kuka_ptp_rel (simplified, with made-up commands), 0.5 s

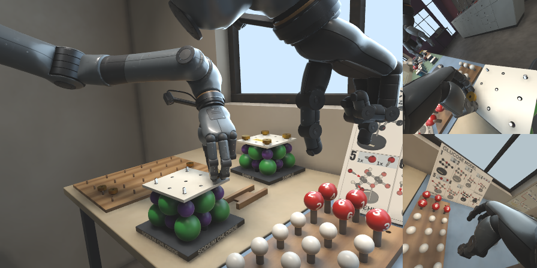R joints 47 111 -71 133 46 -48 86, 502 -401 243, 0 0 -100, 92 -40 0, 40, tips 17 8 124, 27 84 125, 6 44 75, -13 40 67. L joints 63 19 -63 74 95 -68 -58, 529 -113 129, 0 0 -100, 39 92 0, 22, tips 17 -28 124, 25 -66 125, 6 -67 125, -13 -42 57. Torso joints 734. Base. Camera 174 -570 329, 57 80 -20, 80 -59 -8

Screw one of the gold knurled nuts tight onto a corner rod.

R: PTP_REL {A1 -0.06, A2 0.07, A3 -0.07, A4 -0.14, A5 0.03, A6 0.27, A7 -0.08}
R: GRIP(39.5)
L: PTP_REL {A1 -13.24, A2 5.25, A3 -2.86, A4 22.21, A5 -51.67, A6 8.90, A7 77.29}
L: GRIP(27.5)
L: SET_thumb({thumb_x -0.9, thumb_y 3.2, thumb_z 0.2})
L: SET_index({index_x 0.1, index_y -3.1, index_z -0.1})
L: SET_middle({middle_x 0.0, middle_y -1.2, middle_z -1.0})
